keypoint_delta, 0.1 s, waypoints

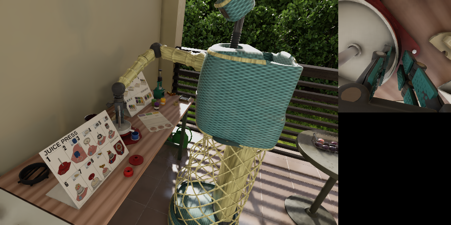R -292 703 1173, 1 100 -2, -15 2 99, 23. Base. Camera 774, 4 47 88, 100 -8 0

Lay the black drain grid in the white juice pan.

R500485498500501498499500507 B500500500
